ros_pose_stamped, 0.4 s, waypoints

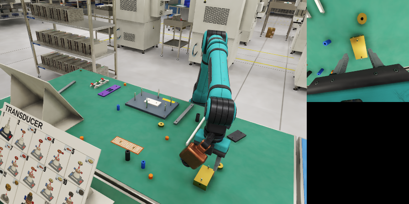R 853 -17 881, 1 -1 -100, 40 92 0, 59. Camera 1453 -149 1460, -86 -11 -50, -16 99 6
pose: {position: {x: 0.8531, y: -0.0167, z: 0.8812}, orientation: {x: 0.202, y: 0.979, z: -0.002, w: 0.004}}
gripper: {position: 0.0588}

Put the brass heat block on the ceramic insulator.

pose: {position: {x: 0.8588, y: -0.0123, z: 0.8225}, orientation: {x: 0.202, y: 0.979, z: -0.002, w: 0.004}}
gripper: {position: 0.0633}
